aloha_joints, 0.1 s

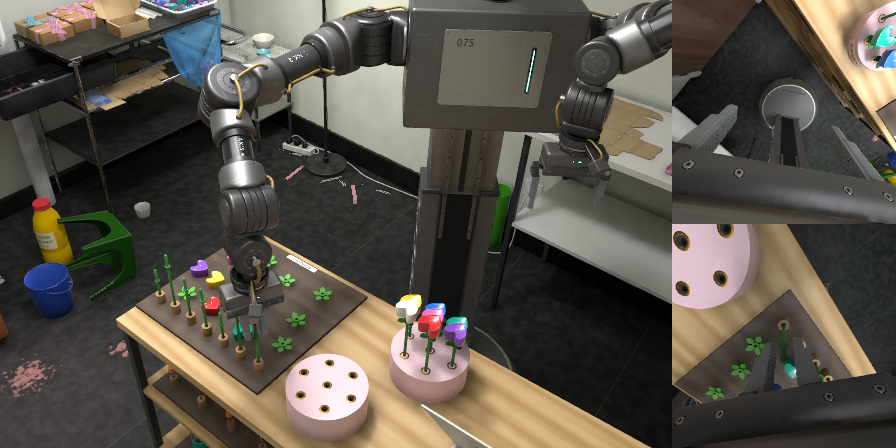R joints 91 45 -120 74 -62 8 -89, 562 -451 124, -1 0 -100, 50 -87 0, 22. L joints 128 14 -120 136 -51 12 -153, 365 130 320, 0 0 -100, 0 -100 0, 110. Torso joints 890. Camera 1430 -232 1043, -80 -6 -60, -7 100 0
[2.227, 0.249, -2.098, 2.380, -0.891, 0.215, -2.678, 1.00, 1.585, 0.779, -2.093, 1.293, -1.082, 0.145, -1.547, 0.20, 0.890]

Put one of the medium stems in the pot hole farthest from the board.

[2.226, 0.249, -2.099, 2.379, -0.891, 0.215, -2.679, 1.00, 1.583, 0.778, -2.093, 1.291, -1.080, 0.144, -1.548, 0.20, 0.890]
